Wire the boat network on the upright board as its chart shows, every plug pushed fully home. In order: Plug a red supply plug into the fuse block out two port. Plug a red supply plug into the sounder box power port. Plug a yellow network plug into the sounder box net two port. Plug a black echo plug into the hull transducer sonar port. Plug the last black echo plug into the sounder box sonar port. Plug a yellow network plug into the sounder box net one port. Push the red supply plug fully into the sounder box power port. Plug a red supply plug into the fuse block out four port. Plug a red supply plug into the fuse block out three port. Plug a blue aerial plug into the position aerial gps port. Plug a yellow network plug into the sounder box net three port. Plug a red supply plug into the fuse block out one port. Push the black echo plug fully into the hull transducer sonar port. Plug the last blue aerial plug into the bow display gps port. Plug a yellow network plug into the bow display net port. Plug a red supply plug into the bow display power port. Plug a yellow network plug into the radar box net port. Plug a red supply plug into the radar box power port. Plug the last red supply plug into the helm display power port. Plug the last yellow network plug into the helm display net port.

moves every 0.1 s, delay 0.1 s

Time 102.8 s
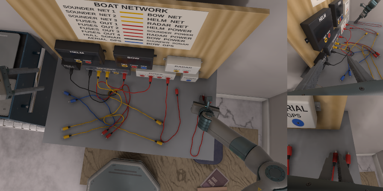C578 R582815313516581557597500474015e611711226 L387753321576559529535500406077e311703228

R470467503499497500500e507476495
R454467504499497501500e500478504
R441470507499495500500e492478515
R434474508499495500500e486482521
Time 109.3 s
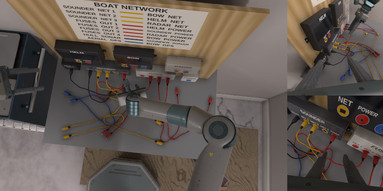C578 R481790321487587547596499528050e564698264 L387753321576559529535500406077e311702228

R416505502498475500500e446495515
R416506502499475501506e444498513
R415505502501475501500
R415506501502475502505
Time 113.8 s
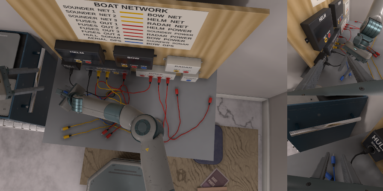C578 R397802320446574541560499580036e506721267 L387753321576559529535500406077e311702228

R499539504
R500532502
R500523501
R500514502
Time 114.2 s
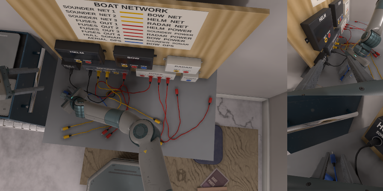C578 R396813321446570546565500576036e504731263 L387753321576559529535500406077e311702228

R500509502499500499464
hold
hold
R501503502
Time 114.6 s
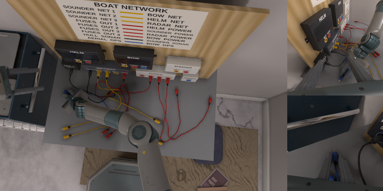C578 R396816321446570546565500576015e502733262 L387753321576559529535500406077e311702228

R501502502500500500500
R501497502
R500489502
R500475501
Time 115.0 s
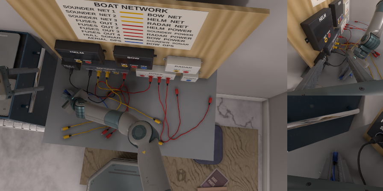C578 R396815321446570547565500576015e503733262 L387753321576559529535500406077e311702228

R501462499499500500500e514470514
R505464490497503498500
R511474480495507496500
R524490466493513494500
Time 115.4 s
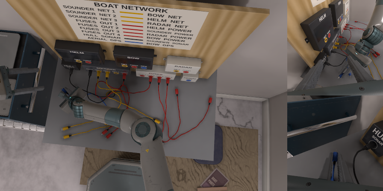C578 R396805320447571547566500575015e506726265 L387753321576559528535500406077e311702228

R538499458492517493500e523494505
R553502454492521493500e531497504
R563499454492523494500e533495504
R570496455492524494500e535496503
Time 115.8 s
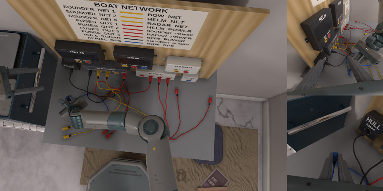C578 R406802307460578549577500563015e514724267 L387753321576559528535500406077e311702228

R572494455492525495500e534496502
R573493454492525495500e533497501
R572493454491525496500e531497500
R574494456491525496500
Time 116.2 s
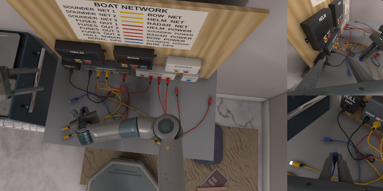C578 R428800292477583550591501541015e527724267 L387753321576559528535500406077e311702228

R576496460492525497500
R579498466493526498500e539505493
R581500473494526498500e543505491
R584502479494526499500e547504488
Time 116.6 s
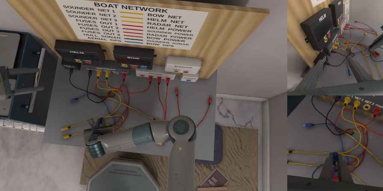C578 R452797279492588548599501515015e540726266 L387753321576559529535500406077e311702228

R585504481494526499500e551504485
R585504482495526500500
R585504482495526500500
R585504482495526500500e558504472
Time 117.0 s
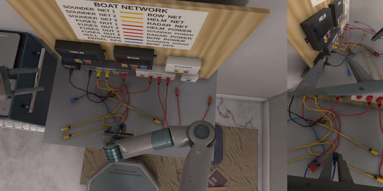C578 R478797272505590543599501486015e558727261 L387753321576559528535500406077e311702228

R585504482495526500500e560499469
R584503482495526501500e560496464
R583503482496526501500e562495459
R581503481496525501500e561492455
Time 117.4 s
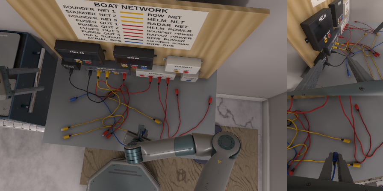C578 R505798266515592536591501459015e579727250 L387753321576559529535500406077e311702228

R579503481497524501500e560490451
R574502481498521500500e554489451
R569502481500519500500e548489450
R564502481500516499500e544488450
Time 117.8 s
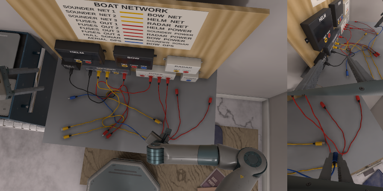C578 R530798260522594527577501436015e599724235 L387753321576559529535500406077e311702228

R562503481501514498500e540488449
R560503481501514498500e538488447
R560503481501514497500e537486446
R560502481501514497500e534484445
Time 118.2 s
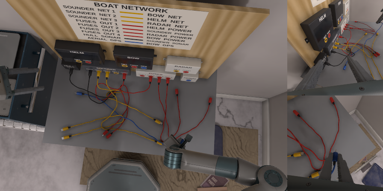C578 R550798253528593524565500424015e612721220 L387753321576559529535500406077e311702228

R560502481501513497500e532483442
R560502481501513497500e529482441
R560502481501513497500e527481439
R558502481501513498500e523479440
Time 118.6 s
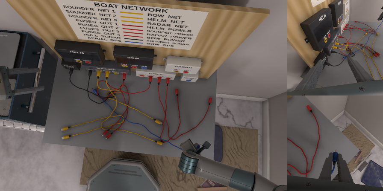C578 R569798247534592521553500415015e621716204 L387753321576559529535500406077e311702228

R555502482501512498500
R544502486501510498500
R531502490
R518502495500504499500
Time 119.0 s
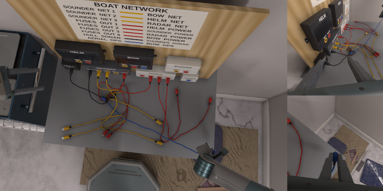C578 R587798241538591517541500409015e627711189 L387753321576559529535500406077e311702228

hold
hold
hold
hold
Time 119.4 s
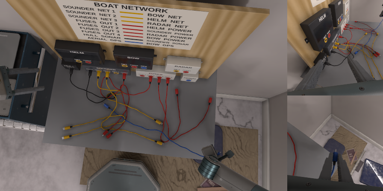C578 R591798240539591516537500407015e628710186 L387753321576559529535500406077e311702228

hold
hold
hold
hold
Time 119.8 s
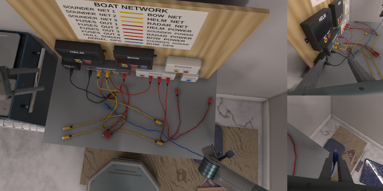C578 R591798239539590516537500407015e628710186 L387753321576559529535500406077e311702228

hold
hold
hold
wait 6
R508502499
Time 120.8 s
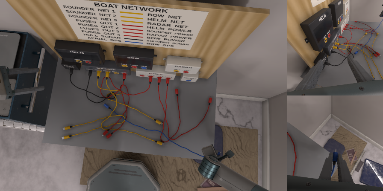C578 R591798240539590516537500407015e628710186 L387753321576559529535500406077e311702228

R517502496
R533502490500501499500
R546502485501502499500
R557502481501503498500
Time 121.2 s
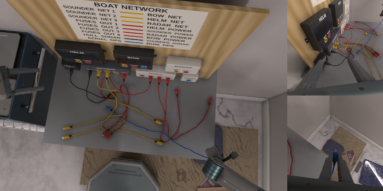C578 R597798238540590516537500407015e629708182 L387753321576559528535500406077e311702228

R563502479
R565502478501502498500
R566502478501502498500
R565501479501502498500
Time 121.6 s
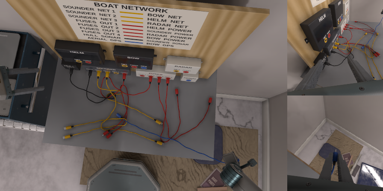C578 R616798231542590515534500406015e631702165 L387753321576559529535500406077e311702228

R562500482501501497500
R550495491501498497500e495481454
R534489503501494496500e496486464
R512482520501489496500
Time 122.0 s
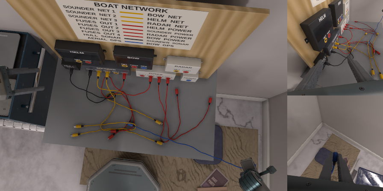C578 R635798226544588516534500406015e631696153 L387753321576559529535500406077e311702228

R492478535502485495500
R474478548502483495500
R463479557503482495500
R456480562503481495500
